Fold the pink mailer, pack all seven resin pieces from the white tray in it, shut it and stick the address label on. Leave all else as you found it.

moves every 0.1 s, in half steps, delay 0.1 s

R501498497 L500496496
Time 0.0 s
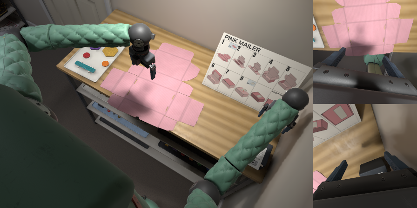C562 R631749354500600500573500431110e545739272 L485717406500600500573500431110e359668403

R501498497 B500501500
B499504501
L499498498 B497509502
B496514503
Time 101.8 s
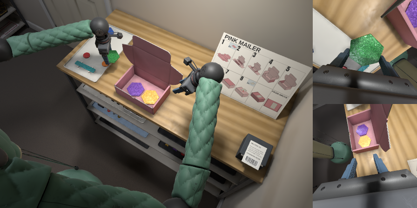C562 R523721386450582528555505583050e514696251 L433751453500600501497501400086e308714433

L556484410498502501500
L583490419
L596494428
L604496431499502498500
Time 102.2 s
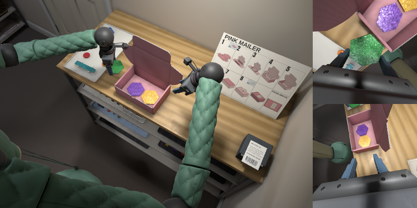C562 R523721386450582528555506583050e514696251 L444748434499600500496500400086e320717428

L603500432
L601502433502502499500
L598502432
L595502436501502497500
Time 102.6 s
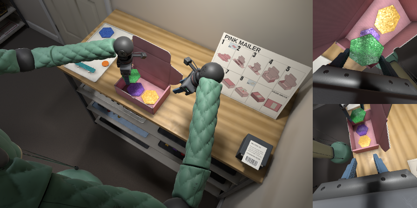C562 R523721386450582528555506583050e514696251 L469749417499600500494500400086e347716418

L587502442
L565502455
L541500471
L516496488
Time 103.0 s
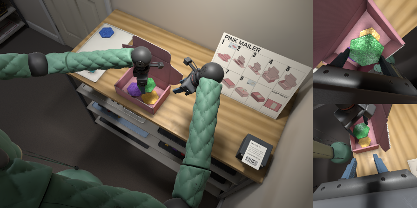C562 R523721386450582528555506583050e514696251 L485750407500600500494500400086e359714412

hold
hold
hold
hold
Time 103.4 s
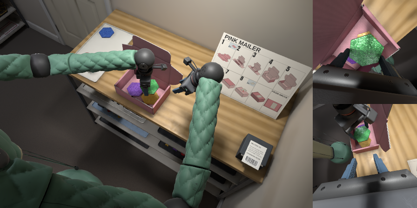C562 R523721386450582528555505583050e514696251 L488750405500600500494500400086e362714411

hold
L500498500
L500498500
hold
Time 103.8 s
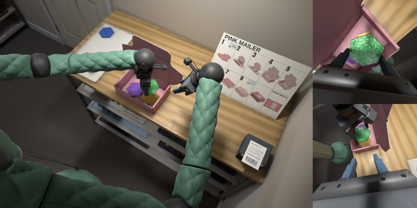C562 R524721386450582528555506583050e514696251 L488750405500600500494500400086e362714411

hold
L496508500
L496526500
L497550499
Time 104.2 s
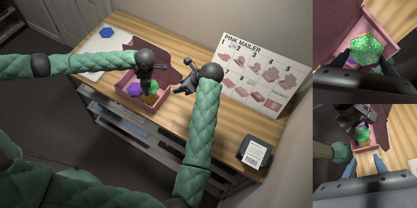C562 R523721386450582528555505583050e514696251 L488751405500600500494500400086e362714410

L497566499e509504487
L497570499e510506484
L496564500
L496548497
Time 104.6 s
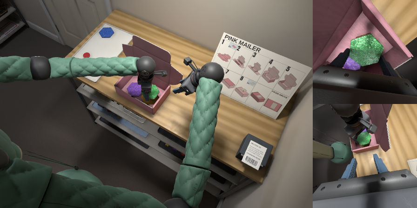C562 R523721386450582528555506583050e514696251 L488766405500600500494500400086e360718407

L497530499
L497514499500502500500
L496506500500502500514
L497500499500500500512
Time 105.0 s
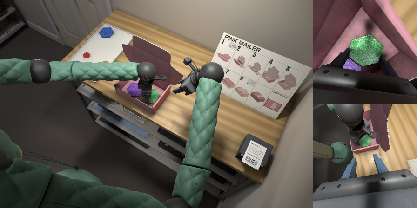C562 R523721386450582528555505583050e514696251 L488773405500600500493500400086e360719406

hold
hold
hold
hold
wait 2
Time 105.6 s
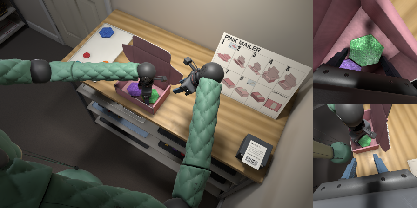C562 R523721386450582528555505583050e514696251 L488773405500600500493500400098e360719406

L496496500
hold
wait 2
L497484499
L497468499
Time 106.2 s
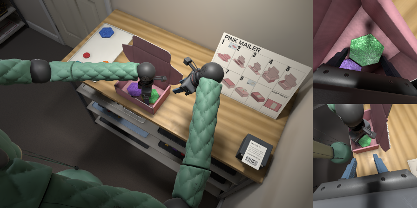C562 R523721386450582528555505583050e514696251 L488773406500600500493500400098e360719406

L496440500
L494418501
L479408512
L460420522
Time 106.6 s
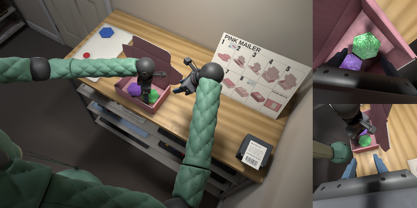C562 R523721386450582528555506583050e514696251 L487762406500600500493500400098e360717409

L431444541500498500500
L409466556
L395480567e419502549
L390486567498498501504e414498547
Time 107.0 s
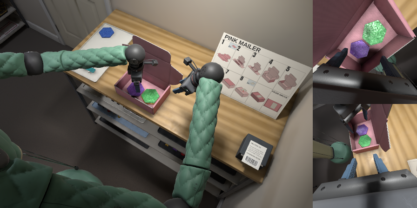C562 R523721386450582528555505583050e514696251 L475750414500600501494501400098e349716417

L390490567e412500539
L389492570
L393494568501498502497
L394498570
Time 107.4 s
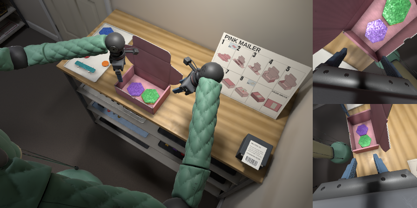C562 R523721386450582528555505583050e514696251 L452748428500600500495500400102e327717426

L408504576
L426504590
L447506606500498500500
L465508615
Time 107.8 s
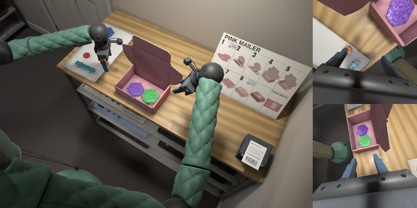C562 R523721386450582528555505583050e514696251 L433748446500600500496500400099e308715432

L475508621500498500500
L478508622
L478508622
L475506626502498499500
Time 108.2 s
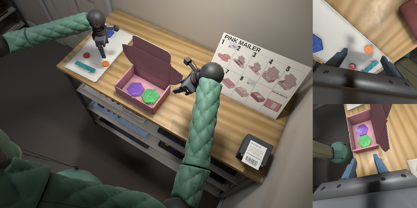C562 R524721386450582528555506583050e514696251 L427751471500600500497500400099e305709437

L477508625
L477508627502498499504
L479508621
L479508621502498499500
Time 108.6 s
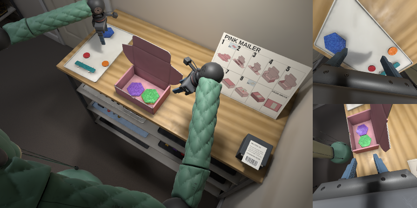C562 R523721386450582528555505583050e514696251 L422753498500600500498500400099e308702442

L480516610502498499497
L481522589
L488524557
L492520529
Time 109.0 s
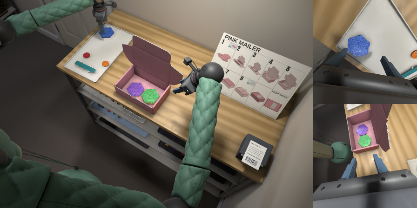C562 R523721386450582528555506583050e514695250 L419757522500600499499499400100e316695446

L495514507
L498504501
L499498498
hold
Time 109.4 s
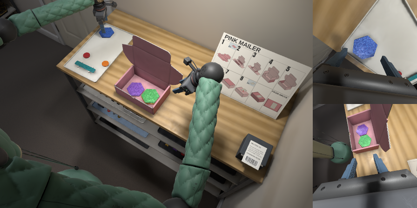C562 R523721386450582528555505583050e514695250 L418761526500600500499500400100e318694446

hold
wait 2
L499498498
hold
hold
